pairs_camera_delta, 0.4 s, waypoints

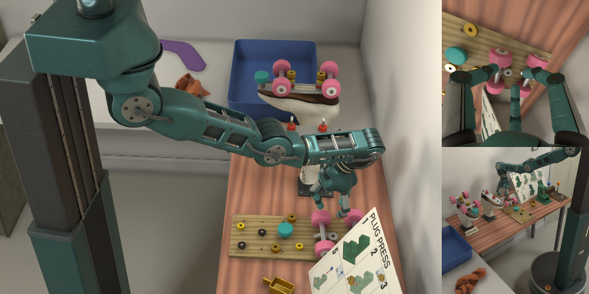R 313 161 1579, 10 75 65, 96 9 -26, 43, tips 0 -42 153, 20 12 152, -20 12 153. Base. Camera 1261, -2 -77 -64

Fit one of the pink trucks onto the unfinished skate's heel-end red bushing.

position x=+3 y=+23 z=-5 rotation rx=-3.0 ry=-20.3 rz=-21.0 grip=+1 thumb thumb_x=+0 thumb_y=+0 thumb_z=+0 index index_x=+0 index_y=+0 index_z=+0 middle middle_x=+0 middle_y=+0 middle_z=+0 | base forward=+0 left=+0 turn_left=+0.0
